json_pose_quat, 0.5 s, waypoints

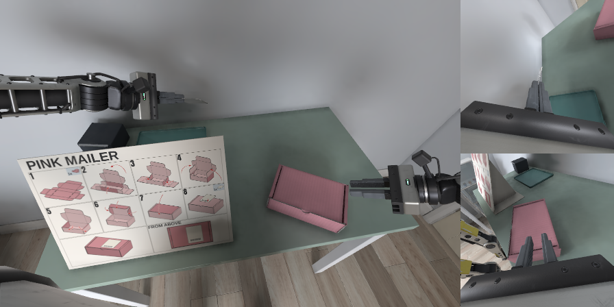R 458 -251 114, 15 84 -53, 98 -18 0, 18. L 565 260 246, 68 -60 -43, -60 -12 -79, 0. Base. Head 12 50. Camera 115 16 590, 63 13 -77, 21 -98 0
{"right": {"position": [0.458, -0.251, 0.114], "rotation": [0.311, -0.670, -0.561, -0.373], "gripper": 0.018}, "left": {"position": [0.565, 0.260, 0.246], "rotation": [0.090, -0.529, 0.659, -0.527], "gripper": 0.000}, "base": [0.000, 0.000, 0.000], "head": [0.209, 0.873]}

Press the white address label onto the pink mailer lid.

{"left": {"position": [0.583, 0.057, 0.276], "rotation": [0.056, -0.508, 0.681, -0.524]}, "head": [0.211, 0.872]}
